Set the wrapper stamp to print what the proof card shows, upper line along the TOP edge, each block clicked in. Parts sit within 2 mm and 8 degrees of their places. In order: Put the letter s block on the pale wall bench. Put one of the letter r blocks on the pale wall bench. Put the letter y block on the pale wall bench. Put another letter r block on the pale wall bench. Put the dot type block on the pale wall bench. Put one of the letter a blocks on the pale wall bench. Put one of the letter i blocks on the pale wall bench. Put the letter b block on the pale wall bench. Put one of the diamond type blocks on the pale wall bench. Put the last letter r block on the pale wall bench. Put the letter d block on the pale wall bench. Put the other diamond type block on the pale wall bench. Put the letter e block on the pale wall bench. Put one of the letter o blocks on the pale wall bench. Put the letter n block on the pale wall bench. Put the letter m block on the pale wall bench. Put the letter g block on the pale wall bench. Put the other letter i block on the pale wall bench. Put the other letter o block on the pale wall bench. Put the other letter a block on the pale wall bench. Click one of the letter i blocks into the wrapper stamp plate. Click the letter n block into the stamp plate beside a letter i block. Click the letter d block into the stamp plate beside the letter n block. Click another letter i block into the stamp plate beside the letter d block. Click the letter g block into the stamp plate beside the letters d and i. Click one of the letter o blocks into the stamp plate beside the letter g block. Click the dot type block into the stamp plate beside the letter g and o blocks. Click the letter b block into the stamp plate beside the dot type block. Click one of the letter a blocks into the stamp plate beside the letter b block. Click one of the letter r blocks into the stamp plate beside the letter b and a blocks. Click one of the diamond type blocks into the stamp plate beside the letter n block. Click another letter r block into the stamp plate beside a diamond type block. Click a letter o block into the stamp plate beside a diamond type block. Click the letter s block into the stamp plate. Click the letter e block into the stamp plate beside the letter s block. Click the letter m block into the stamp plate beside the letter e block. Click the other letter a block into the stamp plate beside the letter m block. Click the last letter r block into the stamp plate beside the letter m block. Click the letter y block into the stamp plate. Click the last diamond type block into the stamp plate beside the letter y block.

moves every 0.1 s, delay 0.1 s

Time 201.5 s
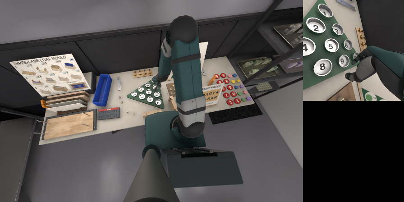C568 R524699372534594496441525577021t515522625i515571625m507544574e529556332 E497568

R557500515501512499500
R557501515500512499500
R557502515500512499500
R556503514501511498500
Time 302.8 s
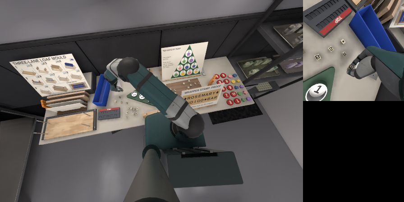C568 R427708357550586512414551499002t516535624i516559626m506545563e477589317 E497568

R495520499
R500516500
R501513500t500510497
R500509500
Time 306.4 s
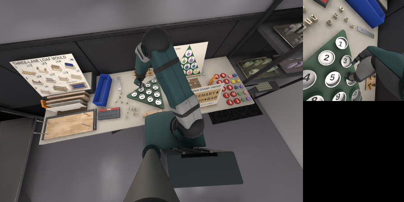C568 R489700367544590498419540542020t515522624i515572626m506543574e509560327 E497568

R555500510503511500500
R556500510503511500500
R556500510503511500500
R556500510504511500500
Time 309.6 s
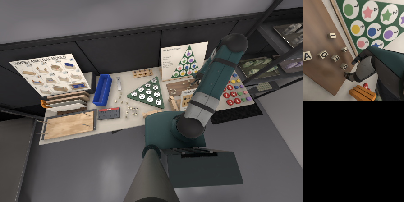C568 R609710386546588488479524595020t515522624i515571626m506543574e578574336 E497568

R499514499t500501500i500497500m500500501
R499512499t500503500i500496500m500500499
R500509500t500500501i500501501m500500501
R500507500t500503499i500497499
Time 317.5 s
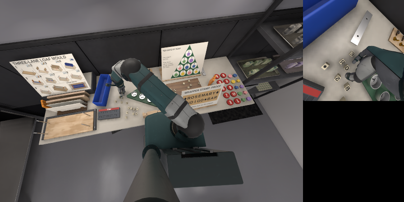C568 R434711349502578438503562578024t515522624i514580626m507543574e481586321 E497568

R531468504501500501500i501492499
R543476506501500502500
R551484507501501502500i501495500
R554490508502501502500
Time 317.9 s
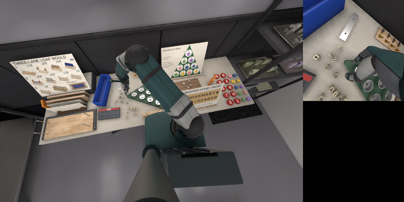C568 R454700352499580440502560580021t515522624i515572625m507543574e492570322 E497568

R554494508502502501500
R554496509502502501500
R554497509502503501500
R554498509502504501500
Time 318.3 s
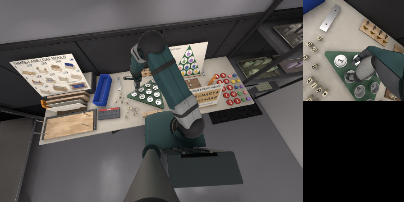C568 R475698355495582442503558582020t515522624i515571626m507543574e504562326 E497568

R555500509502504501500
R555501509502504501500
R555500509503505501500
R555501509503506500500
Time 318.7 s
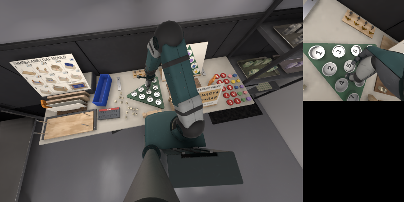C568 R498698360490584446508554583020t515522624i515571626m507543574e518558330 E497568

R555501510503506500500
R555501511503506500500
R555502510503506500500
R555502510504506499500
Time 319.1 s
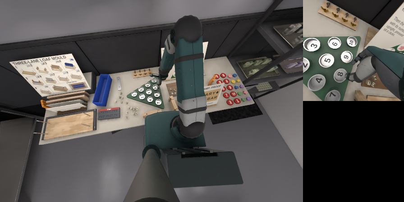C568 R521699364485586452517551585020t515522624i515571626m507543574e533557333 E497568

R556502510504506499500
R556502509503506499500
R556502510503506498500
R556502510504506498500
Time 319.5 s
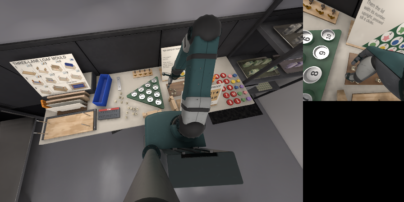C568 R548700370482589458527545585020t515522624i515571626m507543574e548558334 E497568

R556501510504505498500
R556501511504504497500
R555502510503504497500
R555501510503504497500
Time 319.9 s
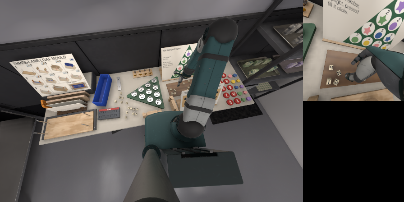C568 R568701374483591464533540585020t515522624i515571626m507543574e562560334 E497568

R555501511504503496500
R555501511504503496500
R555501511503502496500
R555502510503501496500
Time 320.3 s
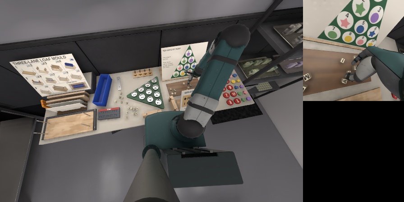C568 R592701380486594469539534585020t515522624i515571626m507543574e574564333 E497568

R552503510503501495500
R547504509503501496500
R539505508503501496500
R530506506502500497500
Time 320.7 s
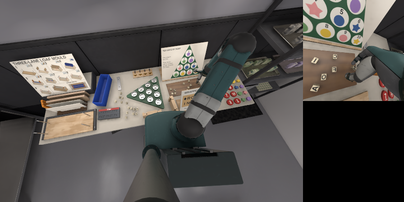C568 R612703385491596473542529586020t515522624i515571626m507543574e583571332 E497568

R521507504502500497500
R514508502
R508509501
R505508501
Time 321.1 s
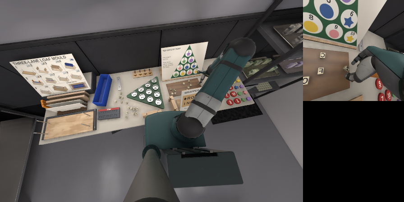C568 R619707386493596474543526586020t515522624i515571626m507543574e586575332 E497568

R502506500
hold
hold
hold
R500500500
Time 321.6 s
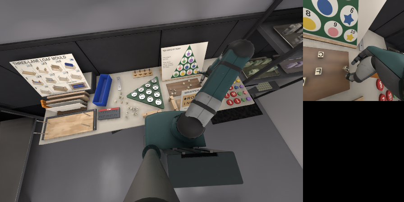C568 R619708386494596474543526586020t515522624i515571626m507543574e587576333 E497568

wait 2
R500507500t500504500i500494500
R500514500
R500515500
R500512500t500504500
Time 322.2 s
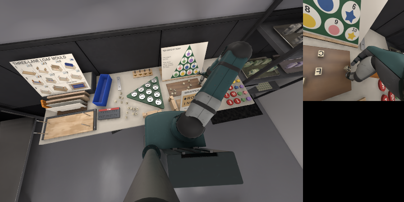C568 R619713386493596474543526586014t515525624i515566626m507543574e587580334 E497568

R500509500i500496499
R500507500i499500500
Ri500501500
hold
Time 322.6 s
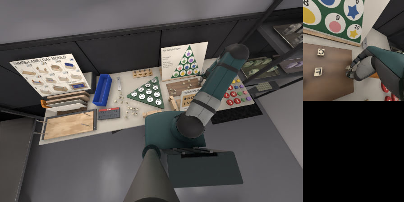C568 R619716386494596474543526586011t516528624i515565625m507543574e588583335 E497568

hold
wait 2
Rt500504500i500495500
hold
Rt500504500i500495500
